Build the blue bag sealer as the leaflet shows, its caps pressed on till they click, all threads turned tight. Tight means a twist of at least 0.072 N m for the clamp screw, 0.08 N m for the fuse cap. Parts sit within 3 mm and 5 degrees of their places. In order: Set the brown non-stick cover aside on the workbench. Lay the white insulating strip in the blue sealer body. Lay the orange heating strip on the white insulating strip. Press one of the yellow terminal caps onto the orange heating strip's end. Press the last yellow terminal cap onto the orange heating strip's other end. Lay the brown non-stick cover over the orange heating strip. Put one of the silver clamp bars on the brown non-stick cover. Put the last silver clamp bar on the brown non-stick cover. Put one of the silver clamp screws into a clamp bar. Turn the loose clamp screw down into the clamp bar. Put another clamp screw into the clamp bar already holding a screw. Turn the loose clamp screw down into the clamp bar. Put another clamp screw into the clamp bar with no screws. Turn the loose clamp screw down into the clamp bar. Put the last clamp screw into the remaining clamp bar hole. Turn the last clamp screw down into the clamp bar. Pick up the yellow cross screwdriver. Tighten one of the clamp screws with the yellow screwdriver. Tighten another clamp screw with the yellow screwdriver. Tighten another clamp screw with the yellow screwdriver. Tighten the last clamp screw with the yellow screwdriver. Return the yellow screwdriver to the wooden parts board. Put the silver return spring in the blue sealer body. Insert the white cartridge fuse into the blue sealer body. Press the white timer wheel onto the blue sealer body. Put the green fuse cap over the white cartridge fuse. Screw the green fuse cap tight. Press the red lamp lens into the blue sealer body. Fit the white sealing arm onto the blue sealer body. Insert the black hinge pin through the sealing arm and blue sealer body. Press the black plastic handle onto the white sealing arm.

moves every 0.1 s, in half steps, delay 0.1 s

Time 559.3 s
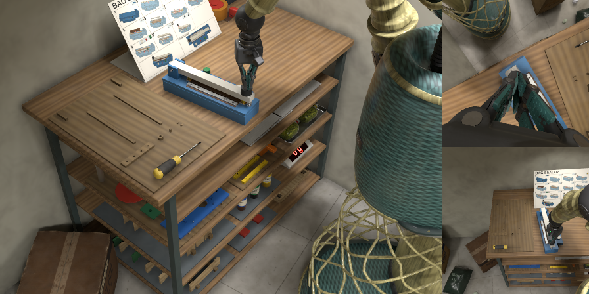C544 R522779614501600501401501488004e578619580

R499494496
R499490496
hold
hold
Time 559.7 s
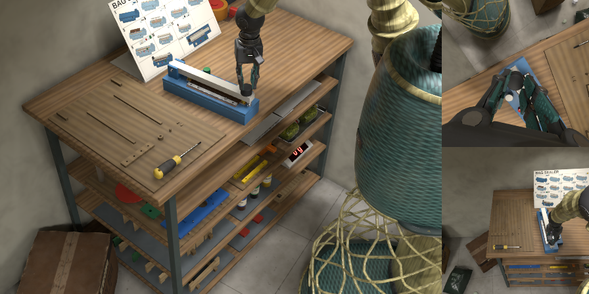C544 R522777613501600501401501488028e579619579

hold
hold
R500502498
R502506500
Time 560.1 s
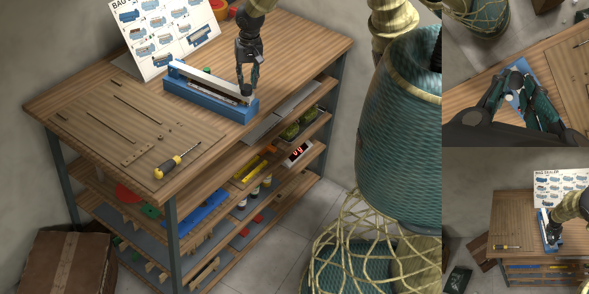C544 R522777613501600501401501488028e580619579

R502508500
R500508500
R500504500
hold
